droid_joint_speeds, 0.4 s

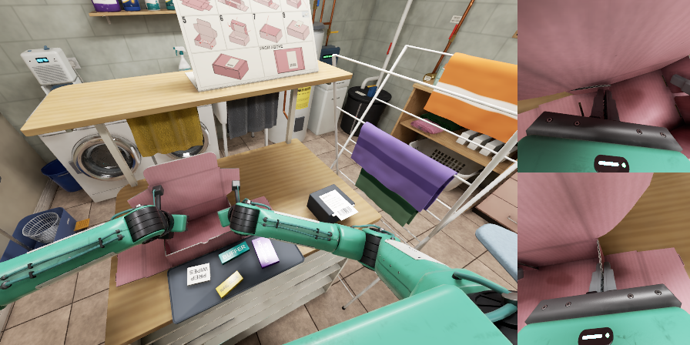R joints 37 26 -63 111 6 -78 59, 599 -48 37, 72 12 -69, 16 -99 0, 2. L joints 60 43 -83 115 34 -67 61, 588 126 47, 55 -19 -81, -31 -95 1, 3. Torso joints 688. Base. Camera 134 -22 635, 71 -20 -67, -27 -96 0

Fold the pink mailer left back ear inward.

[0.00, 0.00, 0.00, 0.00, 0.00, 0.00, 0.00, 1.00, 0.10, 0.20, 0.14, 0.22, 0.27, -0.08, -0.04, 0.94, 0.000, 0.000, 0.000, 0.000]
